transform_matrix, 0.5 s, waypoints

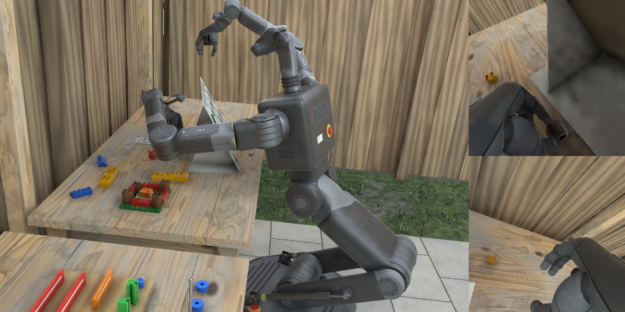R 602 -262 351, 0 0 -100, 100 0 0, 44, tips 15 17 124, 24 76 125, 6 76 126, -10 40 66, -22 40 59. L 553 6 50, -33 -10 -94, -29 96 0, 7, tips 15 -31 124, 16 -60 125, 6 -45 63, -10 -42 56, -22 -41 51. Base. Camera -454 1518 724, 41 -83 -38, -88 -47 6
right matrix: 0.005 1.000 0.002 0.602 1.000 -0.005 0.005 -0.262 0.005 0.002 -1.000 0.351; gripper: 0.044; thumb: 0.015 0.017 0.124; index: 0.024 0.076 0.125; middle: 0.006 0.076 0.126; ring: -0.010 0.040 0.066; little: -0.022 0.040 0.059
left matrix: -0.898 -0.292 -0.329 0.553 -0.276 0.956 -0.097 0.006 0.343 0.003 -0.939 0.050; gripper: 0.007; thumb: 0.015 -0.031 0.124; index: 0.016 -0.060 0.125; middle: 0.006 -0.045 0.063; ring: -0.010 -0.042 0.056; little: -0.022 -0.041 0.051
base: 0.000 0.000 0.000

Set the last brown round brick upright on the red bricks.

right matrix: 0.012 1.000 0.005 0.602 1.000 -0.012 0.003 -0.262 0.003 0.005 -1.000 0.352; little: -0.021 0.039 0.059
left matrix: -0.898 -0.292 -0.329 0.552 -0.275 0.956 -0.097 0.011 0.344 0.003 -0.939 0.073; gripper: 0.000; thumb: 0.016 -0.042 0.121; index: 0.018 -0.050 0.122; ring: -0.011 -0.042 0.056; little: -0.021 -0.041 0.051
